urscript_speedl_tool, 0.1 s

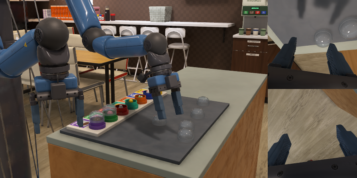R -189 287 701, 0 100 0, 93 0 38, 94. L 114 330 894, 21 94 -29, 81 0 59, 63. Base. Camera 1226, 0 27 96, 100 1 0

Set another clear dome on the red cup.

speedl(in_tool([0.000, 0.000, 0.000, 0.00, 0.00, 0.00]), a=5) # right
rq_move(0) # right
speedl(in_tool([-0.054, 0.087, 0.124, 0.08, 0.01, 0.19]), a=5) # left
rq_move(85) # left
set_base([0.000, 0.000, 0.00])
